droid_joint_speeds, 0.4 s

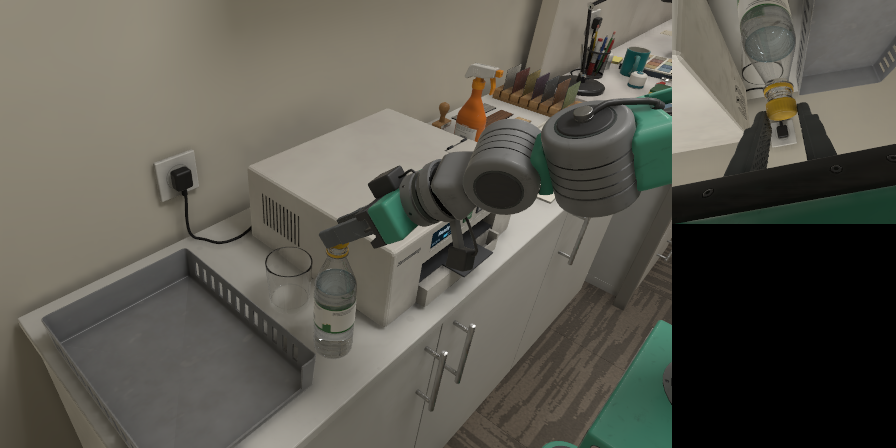R joints -47 -4 11 110 30 19 -163, 544 282 234, 75 11 -66, -14 99 0, 30. Torso joints 379. Camera 164 698 652, 55 -59 -59, -72 -70 4

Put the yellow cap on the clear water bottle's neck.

[0.00, 0.01, 0.02, 0.02, -0.01, -0.05, 0.03, 1.00, 0.000]
